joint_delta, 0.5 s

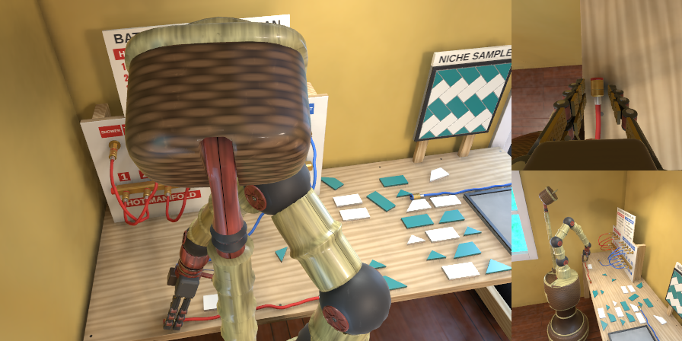R joints -25 -9 47 111 45 31 -91, 374 273 35, -3 39 -92, 97 -21 -12, 38. Torso joints 176. Base. Camera -318 268 1057, 73 -27 -62, -37 -93 -3

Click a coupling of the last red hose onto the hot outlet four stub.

R496504518489524491479462
